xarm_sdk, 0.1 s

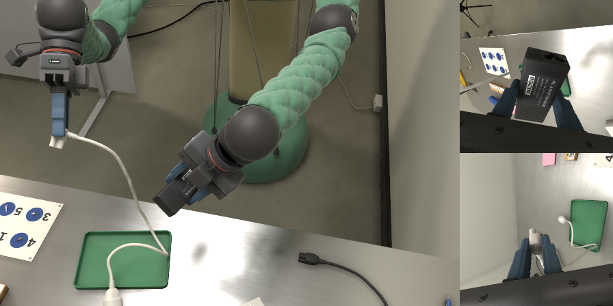R 1048 -342 304, 80 8 -59, -57 -21 -79, 17. L 1066 -135 185, -3 -60 -80, 43 72 -55, 48. Camera 1550 -10 855, -65 -5 -76, -8 100 1
right.set_servo_cartesian([1047.9, -342.2, 303.7, -126.8, -7.2, -78.9])
right.set_gripper_position(128)
left.set_servo_cartesian([1065.6, -134.9, 185.3, -145.6, 13.8, 158.3])
left.set_gripper_position(369)

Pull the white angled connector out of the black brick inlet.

right.set_servo_cartesian([1063.3, -346.3, 295.3, -127.7, -0.4, -85.1])
right.set_gripper_position(2)
left.set_servo_cartesian([1067.0, -121.2, 168.1, -151.2, 15.8, 150.3])
left.set_gripper_position(292)
